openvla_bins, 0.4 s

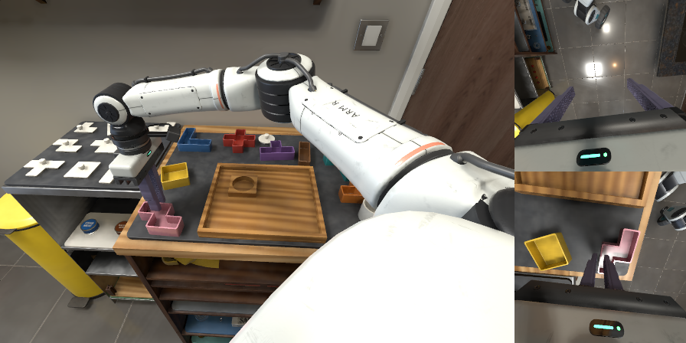R -250 77 591, 0 77 64, -9 64 -76, 16. L -467 414 55, 0 76 64, 1 64 -76, 128. Base. Head -48 40. Camera 480, 0 -77 -64

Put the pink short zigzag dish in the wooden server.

128 128 128 128 128 128 0 128 128 128 128 128 128 255 128 128 128 128 128
